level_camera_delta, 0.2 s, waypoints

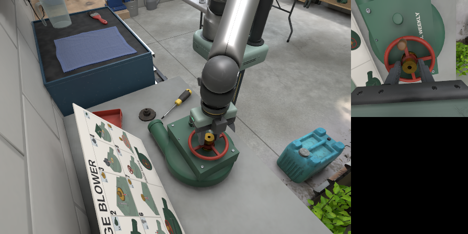R 89 478 349, 0 100 0, 94 0 34, 38. Camera 629, -1 74 67, 100 2 0

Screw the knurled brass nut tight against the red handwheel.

R500499500500464500506
